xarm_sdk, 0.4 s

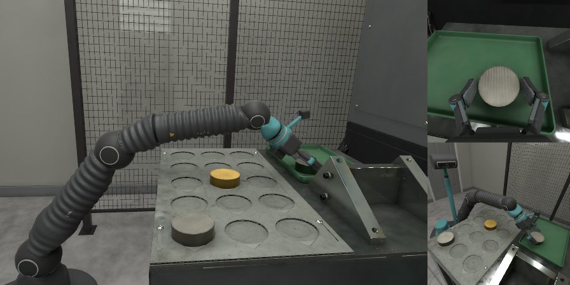R 576 -598 921, 64 -46 -62, -59 -81 0, 85. Camera -258 -866 1196, 78 57 -26, 60 -80 4
arm.set_servo_cartesian([576.4, -597.9, 921.4, -179.9, -51.9, -36.1])
arm.set_gripper_position(749)

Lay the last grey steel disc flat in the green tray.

arm.set_servo_cartesian([573.3, -595.9, 931.2, -179.8, -51.8, -36.2])
